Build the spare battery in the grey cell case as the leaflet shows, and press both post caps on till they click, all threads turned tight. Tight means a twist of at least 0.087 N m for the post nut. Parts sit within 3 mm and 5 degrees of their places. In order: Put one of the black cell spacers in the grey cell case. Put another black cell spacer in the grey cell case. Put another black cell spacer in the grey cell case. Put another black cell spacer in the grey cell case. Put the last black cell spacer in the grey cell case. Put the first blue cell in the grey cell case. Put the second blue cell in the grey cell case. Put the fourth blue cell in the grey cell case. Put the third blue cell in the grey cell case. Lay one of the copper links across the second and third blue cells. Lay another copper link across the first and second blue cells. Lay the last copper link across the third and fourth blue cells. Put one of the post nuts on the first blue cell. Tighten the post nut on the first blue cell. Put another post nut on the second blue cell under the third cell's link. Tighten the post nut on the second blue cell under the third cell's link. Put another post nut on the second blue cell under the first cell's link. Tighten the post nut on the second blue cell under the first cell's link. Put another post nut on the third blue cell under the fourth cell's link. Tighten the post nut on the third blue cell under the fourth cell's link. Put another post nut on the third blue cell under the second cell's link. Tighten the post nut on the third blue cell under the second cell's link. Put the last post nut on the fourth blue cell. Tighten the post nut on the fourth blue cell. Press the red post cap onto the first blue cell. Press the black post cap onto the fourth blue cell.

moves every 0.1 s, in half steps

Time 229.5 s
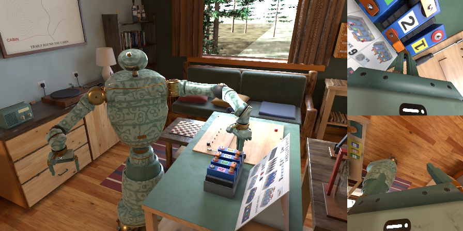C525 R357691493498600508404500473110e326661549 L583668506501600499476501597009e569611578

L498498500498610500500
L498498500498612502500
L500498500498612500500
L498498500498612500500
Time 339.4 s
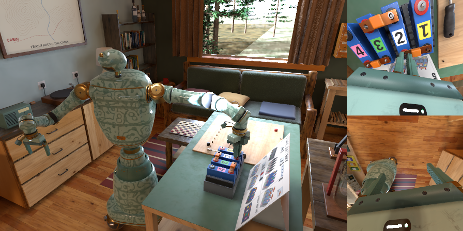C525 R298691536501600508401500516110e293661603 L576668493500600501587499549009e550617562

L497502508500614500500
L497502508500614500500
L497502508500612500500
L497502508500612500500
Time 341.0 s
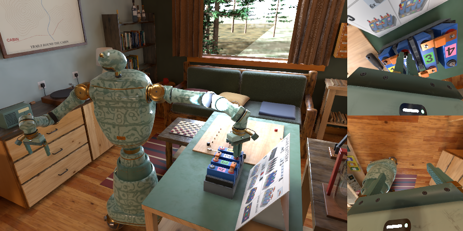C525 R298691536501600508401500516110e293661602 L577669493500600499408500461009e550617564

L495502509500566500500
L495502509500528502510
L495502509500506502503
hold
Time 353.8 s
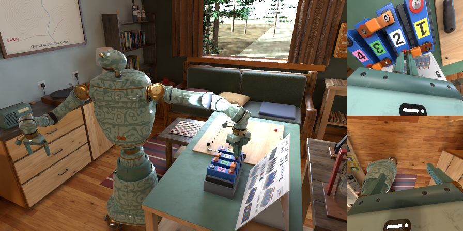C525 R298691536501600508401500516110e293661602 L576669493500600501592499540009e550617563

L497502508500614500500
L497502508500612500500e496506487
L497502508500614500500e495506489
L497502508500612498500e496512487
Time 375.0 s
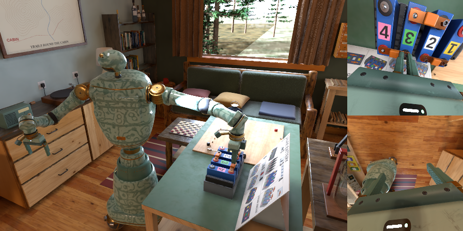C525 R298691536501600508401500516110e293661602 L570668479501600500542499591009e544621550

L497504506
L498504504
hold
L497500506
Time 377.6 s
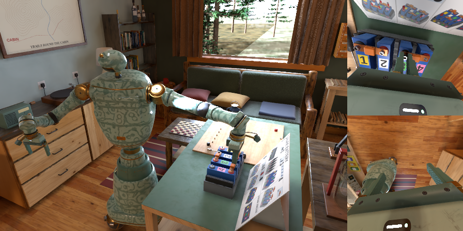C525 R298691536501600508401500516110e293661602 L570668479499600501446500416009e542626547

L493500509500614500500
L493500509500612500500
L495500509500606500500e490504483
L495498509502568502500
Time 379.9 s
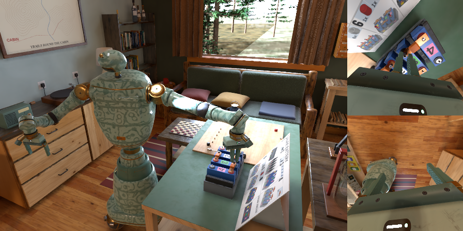C525 R298691536501600508401500516110e293661602 L570666480500600502402500479012e542626546

L495494505500410502504
L497502506500394502500
L499502506500390502500
L499500506500388500500
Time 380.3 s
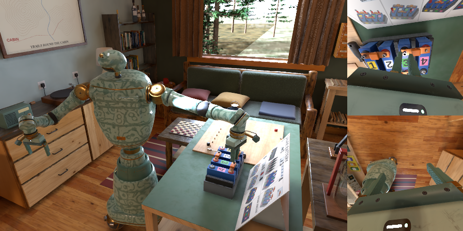C525 R298691536501600508401500516110e293661602 L570665480498600501439500421016e542624547

L499500506500388500500
L498502504500390500500
L497502506500390500500
L497500506500390500500
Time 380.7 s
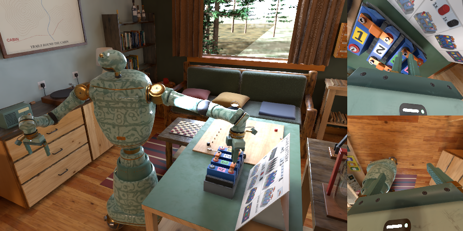C525 R298691536501600508401500516110e293661602 L570665479499600500515500401016e543623548

L499500506500388502500
L499500504500390502500
L499502504500390500500
L499502504500390500500
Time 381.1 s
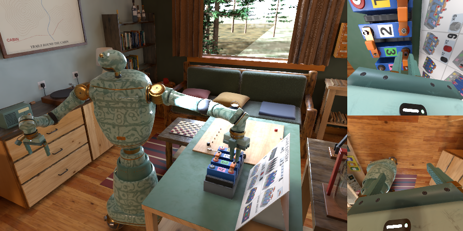C525 R298691536501600508401500516110e293661602 L570665479499600499582500442016e544622549

L499500506500390500500
L499500506500392502500
L497502506500390502500
L498502504500388500500
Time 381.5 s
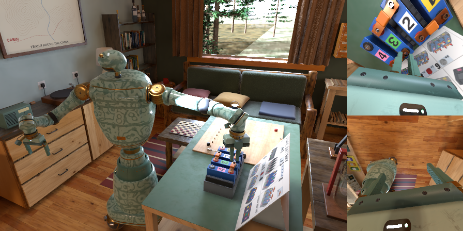C525 R298691536501600508401500516110e293661602 L570665479500600499598500519016e544621550

L499500504500388500500
L499500504500390500500
L499502506500392500500
L497502506500390500500
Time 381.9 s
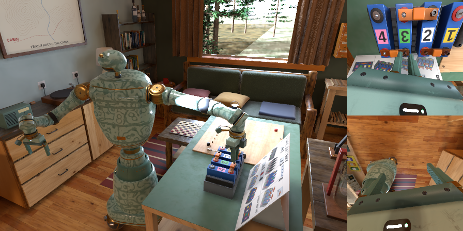C525 R298691537501600508401500516110e293661602 L570665479501600500555499583016e544620549

L497500506498388502500
L499500504498390500500
L499500504500390500500
L498502504500390502500
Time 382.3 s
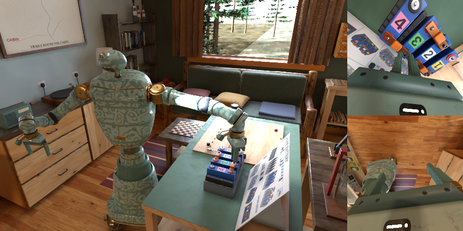C525 R298691537501600508401500516110e293661602 L570665480502600501478500597016e544620549

L497504506500398502500
L499510506500430500500
L499514504500466500500
L499512504500488500500
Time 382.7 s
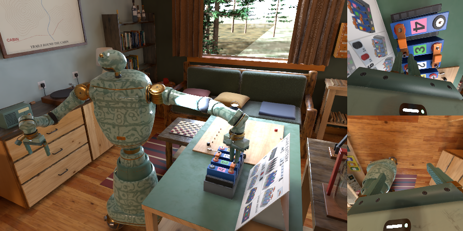C525 R298691537501600508401500516110e293661602 L570666480501600501432499573016e544620549

hold
hold
L497500506498502500484
hold
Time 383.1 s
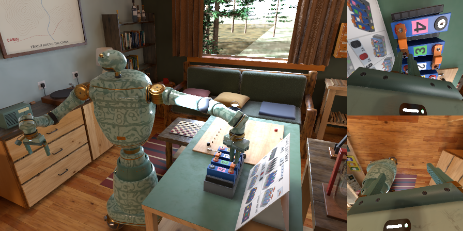C525 R298691536501600508401500516110e293661602 L570667480501600501431500572009e544620549

hold
hold
L495500505502510500500
L495500505502550500500
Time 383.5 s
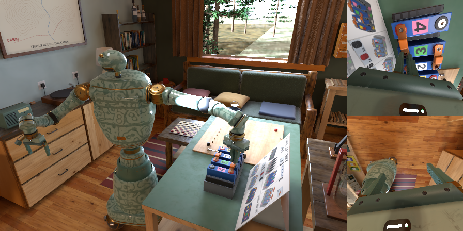C525 R298691536501600508401500516110e293661602 L570667479501600501433500574009e544620549

L495500505500590500500
L497500506500608500500
L497500506500614500500
L497500506500614500500
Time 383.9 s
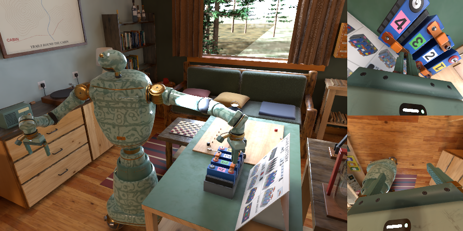C525 R298691536501600508401500516110e293661602 L570667479502600500497500600009e544621550

L495500505500612500500
L495500505500614500500
L495500505500614500500e490506481
L495500505500612500500
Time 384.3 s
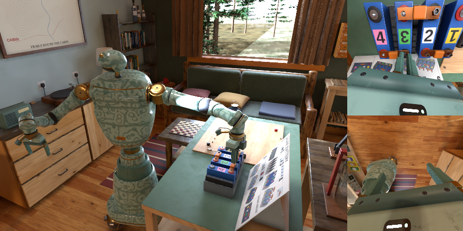C525 R298691536501600508401500516110e293661602 L570667479501600499571500571009e545621550

L495500505500614500500
L495500505500614500500
L495500505500612500500
L495500505500614500500
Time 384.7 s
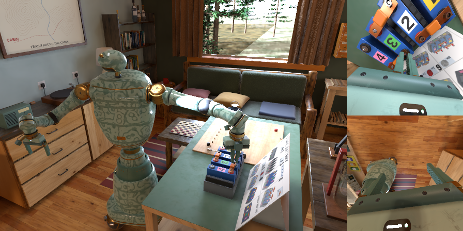C525 R298691536501600508401500516110e293661602 L570667479501600499600499498009e544622550

L495500505500614500500
L495498505500614500500
L495498505500614500500
L495498505500614500500
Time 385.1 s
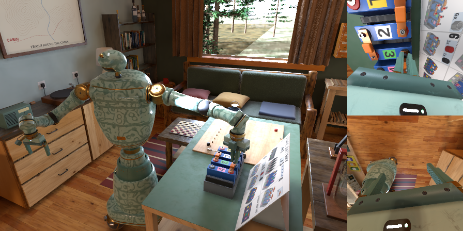C525 R298691536501600508401500516110e293661602 L570667479499600499566500425009e544623549

L495498505500612500500
L495498505500612500500e487502478
L495498505498614500500
L495498507498614502500
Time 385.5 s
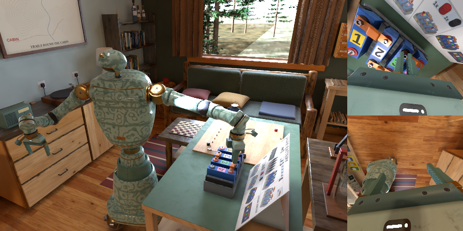C525 R298691536501600508401500516110e293661602 L570667479499600500492500400009e543624548

L495498507500614502500
L495500507500614500500
L495500507500614500500
L495500507500614500500
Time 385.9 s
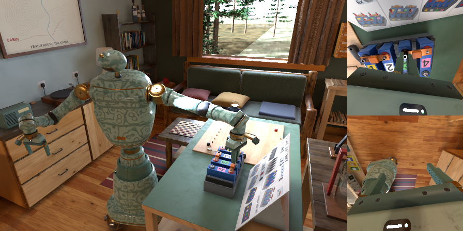C525 R298691536501600508401500516110e293661602 L570668479500600501422500438009e542625547

L495500507500602500500
L495500507500564500500
L495498507500524502510
L495498507500504502503
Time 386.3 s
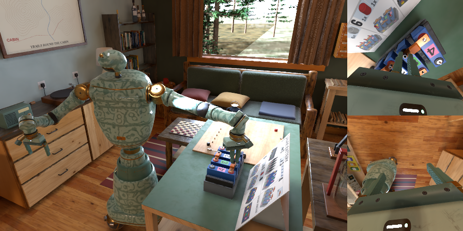C525 R298691536501600508401500516110e293661602 L570667480500600501402500481019e542626547

hold
hold
hold
hold
L497496506
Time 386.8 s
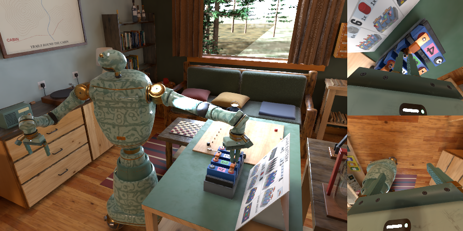C525 R298691537501600508401500516110e293661602 L570667480500600501402500481012e542626547

L497490506500494500500
L497490506500456500500
L497496506500414500503
L499500506500392500500
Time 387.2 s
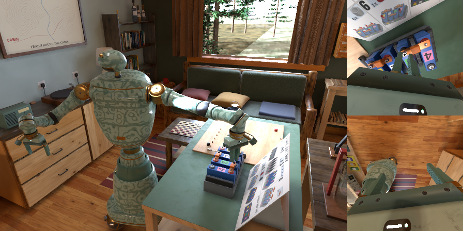C525 R297691537501600508401500516110e293661602 L570666480499600502417500444015e542625547

L499502506500390502500
L499500504498388502500
L497500506500390500500
L497502506500390500500
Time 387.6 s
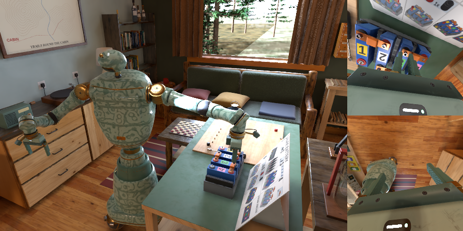C525 R298691537501600508401500516110e293661602 L570666480499600500483500402015e543624548

L498502504500390500500
L499500504500388502500
L499500506500390502500
L499502506500392500500
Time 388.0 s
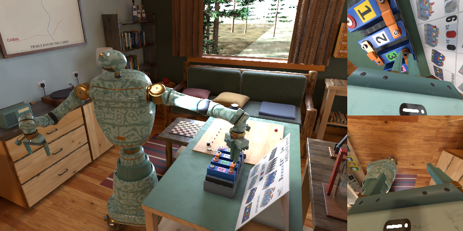C525 R298691536501600508401500516110e293661602 L570666480499600499559500419015e544622549

L497502506500388500500
L499500504500388500500
L499500504500388502500
L499502504500390502500
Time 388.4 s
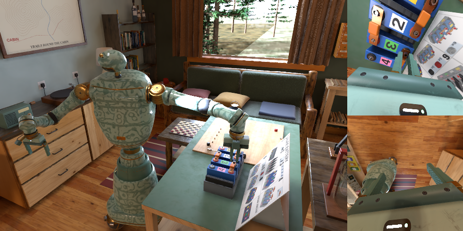C525 R298691536501600508401500516110e293661602 L570666479500600499599500487015e544622550

L499502506500390500500
L499500506500390500500
L498500504500390502500
L498502504500388502500
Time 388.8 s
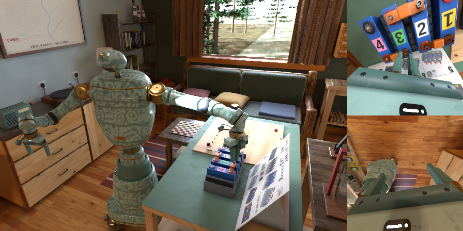C525 R298691537501600508401500516110e293661602 L570666479501600499579500562015e544621550

L498502504500390500500
L499500506500388500500
L499500506500390500500
L499502506500390500500
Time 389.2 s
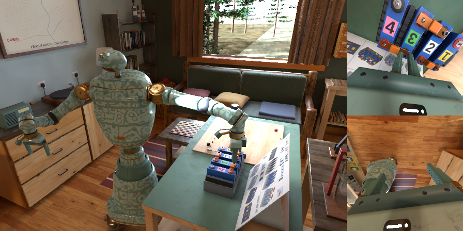C525 R298691537501600508401500516110e293661602 L570666480501600501510499600015e544620549

L498502504500390500500
L498500504498390500500
L497502506498396500500
L499508506500426500500
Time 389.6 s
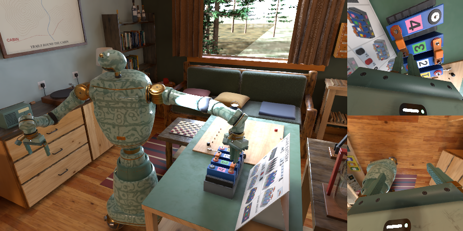C525 R298691537501600508401500516110e293661602 L570666480501600501439500579015e544619550

L499514504500462502500
L499512504500488502500
hold
hold
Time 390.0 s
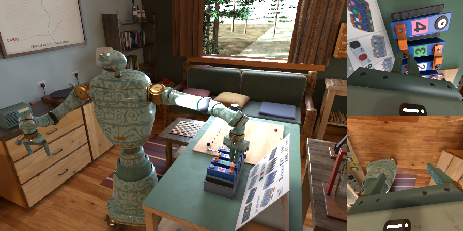C525 R298691537501600508401500516110e293661602 L570668480500600501431499572015e544620549

L498500504498500498485
hold
L498502504500500500500
hold
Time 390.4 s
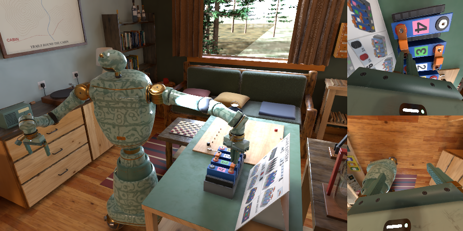C525 R298691536501600508401500516110e293661602 L570668479501600501431500572009e544620550

L495502507500508502500
L497502506500546500500
L497502506500586500500
L497502506502608500500
